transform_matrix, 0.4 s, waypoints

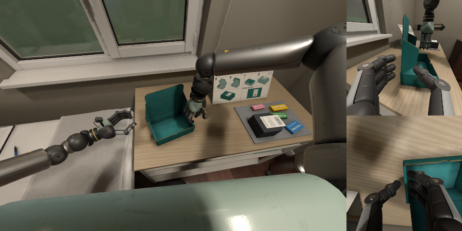R 489 -148 122, 0 1 -100, -32 95 1, 14, tips 0 -17 145, 23 15 147, 0 15 146, -23 15 146. L 472 177 158, 46 -88 -8, -89 -46 -7, 38, tips 0 29 145, 23 -28 147, 0 -27 146, -23 -27 147. Base. Head -5 55. Camera 126 -6 670, 57 -5 -82, -9 -100 0
right matrix: -0.947 -0.320 0.003 0.489 -0.320 0.947 0.008 -0.148 -0.005 0.007 -1.000 0.122; gripper: 0.014; thumb: 0.000 -0.017 0.145; index: 0.023 0.015 0.147; middle: 0.000 0.015 0.146; ring: -0.023 0.015 0.146
left matrix: -0.027 -0.887 0.462 0.472 -0.105 -0.457 -0.883 0.177 0.994 -0.072 -0.080 0.158; gripper: 0.038; thumb: 0.000 0.029 0.145; index: 0.023 -0.028 0.147; middle: 0.000 -0.027 0.146; ring: -0.023 -0.027 0.147
base: 0.000 0.000 0.000
head: -0.087 0.961

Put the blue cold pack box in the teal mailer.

right matrix: -0.948 -0.320 0.001 0.507 -0.320 0.948 0.004 -0.215 -0.002 0.003 -1.000 0.122; gripper: 0.015; index: 0.023 0.014 0.147; middle: 0.000 0.015 0.147
left matrix: -0.027 -0.887 0.462 0.472 -0.104 -0.457 -0.883 0.178 0.994 -0.072 -0.080 0.157; index: 0.023 -0.028 0.146
head: -0.085 0.961
